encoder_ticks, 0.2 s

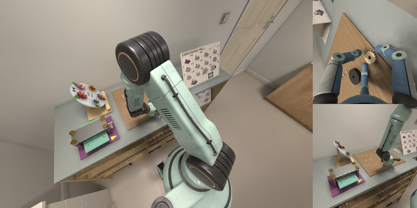R joints -20 39 125 -70 50 -14, 382 -38 31, 11 -70 -71, -10 70 -71, 42, tips 0 -17 147, 31 18 147, -30 15 146. Torso joints 309. Base. Camera 33 176 691, 50 -27 -82, -47 -88 0
1817,2493,3468,1256,2616,1894,42,0,-17,147,31,18,147,-30,15,146,309,0,0,2048

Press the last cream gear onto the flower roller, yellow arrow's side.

1819,2495,3467,1256,2617,1892,47,0,-18,147,30,17,147,-34,25,149,309,0,0,2048
